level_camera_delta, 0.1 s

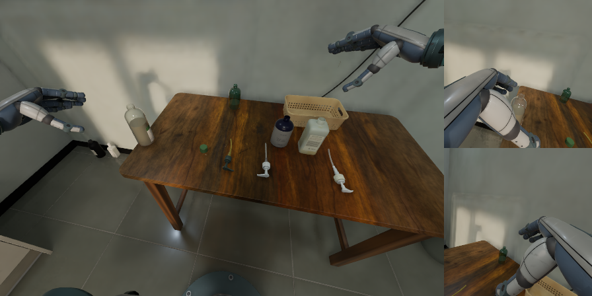R 286 162 420, -61 74 28, -17 -47 87, 93, tips 15 -10 122, 21 103 119, 4 105 123, -13 105 119, -28 102 98. L -363 249 357, 72 58 39, 33 21 -92, 93, tips 15 10 122, 21 -103 119, 4 -105 123, -13 -106 119, -28 -102 98. Camera 518, 0 73 68, 100 0 0

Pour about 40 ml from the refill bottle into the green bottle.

R500516500 L500516500
